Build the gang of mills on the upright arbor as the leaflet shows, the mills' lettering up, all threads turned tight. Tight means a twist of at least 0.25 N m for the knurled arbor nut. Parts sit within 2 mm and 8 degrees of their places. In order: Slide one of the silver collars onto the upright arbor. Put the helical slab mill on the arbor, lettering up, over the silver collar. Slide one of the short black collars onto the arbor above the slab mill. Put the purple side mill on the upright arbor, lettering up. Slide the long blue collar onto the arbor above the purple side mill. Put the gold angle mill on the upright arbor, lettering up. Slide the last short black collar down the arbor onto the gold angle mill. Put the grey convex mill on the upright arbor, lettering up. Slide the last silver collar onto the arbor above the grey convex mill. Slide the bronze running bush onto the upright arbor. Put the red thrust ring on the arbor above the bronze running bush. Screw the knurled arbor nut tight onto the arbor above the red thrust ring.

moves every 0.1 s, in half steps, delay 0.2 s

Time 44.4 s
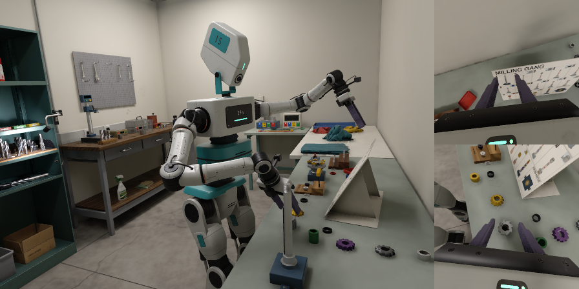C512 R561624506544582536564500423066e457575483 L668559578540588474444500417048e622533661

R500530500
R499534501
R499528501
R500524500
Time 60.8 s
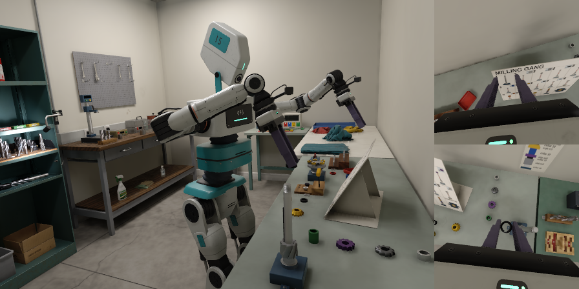C512 R550565455539590482458500409033e456531473 L668559578539588474444500417048e622534660

R432502443500498503500
R448502456
R468500472
hold
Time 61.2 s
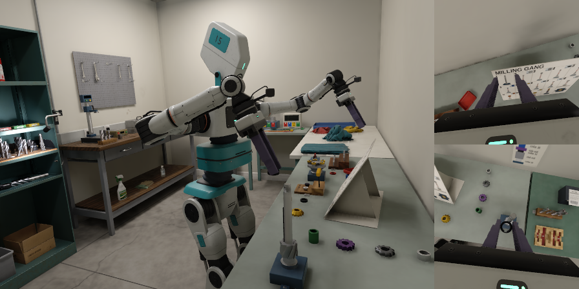C512 R534565441539591483460500408033e444533476 L668559578540588474444500417048e622534660

hold
hold
hold
R521502490
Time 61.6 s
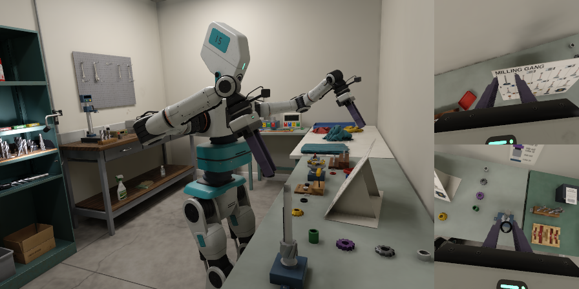C512 R531565439538591483460500408033e442533477 L668560578539588474444500417048e622534660

R542504479499498499500
R549510478
R545512479
R529518487
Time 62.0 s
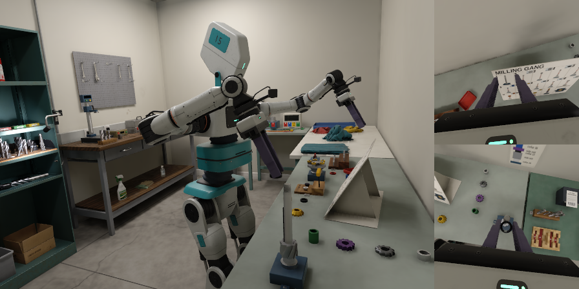C512 R537566436539591483461500408033e446533475 L668560578540588474444500417048e622534660

R514526494
R503532497
R500532497
R500532500
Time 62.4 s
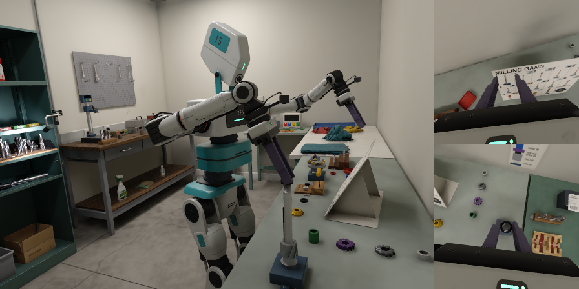C512 R543571434539591483461499408033e452534474 L668559578540588474444500417048e622534660

R501534501
R499544501
R500552500
R500550500e490506502
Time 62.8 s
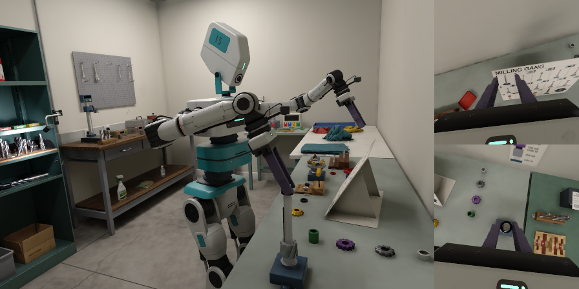C512 R543578434539591483461499408033e451537474 L668559578540588474444500417048e622534660

R500542500
R500536500
R500542500
R500554500
